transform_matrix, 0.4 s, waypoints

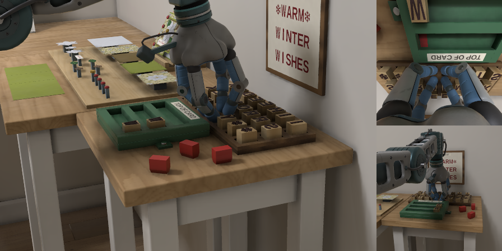R 595 -239 30, 22 -2 -97, 75 65 16, 18, tips 0 -19 158, 18 0 157, 0 18 157, -18 0 157. Base. Camera 155 -1108 337, 38 86 -33, 91 -41 -4
matrix: -0.626 0.747 0.223 0.595 0.763 0.646 -0.019 -0.239 -0.158 0.159 -0.975 0.030; gripper: 0.018; thumb: 0.000 -0.019 0.158; index: 0.018 0.000 0.157; middle: 0.000 0.018 0.157; ring: -0.018 0.000 0.157
base: 0.000 0.000 0.000

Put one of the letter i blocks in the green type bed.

matrix: -0.626 0.747 0.223 0.597 0.763 0.646 -0.019 -0.241 -0.158 0.159 -0.975 0.053; gripper: 0.030; thumb: 0.000 -0.025 0.158; index: 0.024 0.000 0.157; middle: 0.000 0.024 0.157; ring: -0.024 0.000 0.157
base: 0.000 0.000 0.001
